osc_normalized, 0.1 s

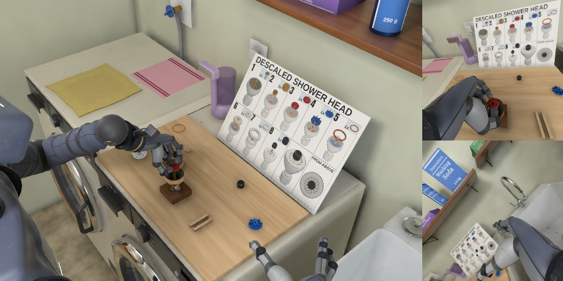R 457 -273 316, 50 86 -10, 86 -51 -7, 96, tips 15 -12 123, 21 106 124, 4 106 125, -13 107 122, -28 104 102. L 497 182 116, 20 -39 -90, -89 -46 0, 12, tips 17 -28 107, 18 -64 108, 6 -44 67, -10 -41 60, -21 -40 54. Camera 89 -569 930, 44 63 -64, 82 -57 0

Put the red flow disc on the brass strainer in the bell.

[0.000, 0.000, 0.000, 0.000, 0.000, 0.000, -1.00, 0.000, 0.000, 0.000, 0.000, 0.000, 0.000, 0.000, 0.000, 0.000, 0.000, 0.000, 0.000, 0.000, 0.000, 0.000, -0.004, 0.003, -0.012, 0.000, 0.000, 0.000, 0.81, 0.000, 0.000, 0.000, 0.000, 0.000, 0.000, 0.000, 0.000, 0.000, 0.000, 0.000, 0.000, 0.000, 0.000, 0.000]
